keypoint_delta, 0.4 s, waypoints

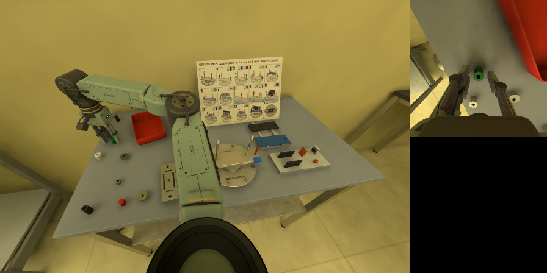R -411 446 431, -1 100 0, 99 1 -13, 38. Base. Head 2 45. Camera 1329, 0 71 70, 100 0 0

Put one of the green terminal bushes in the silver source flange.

R499500500526500497478499503 B500500500
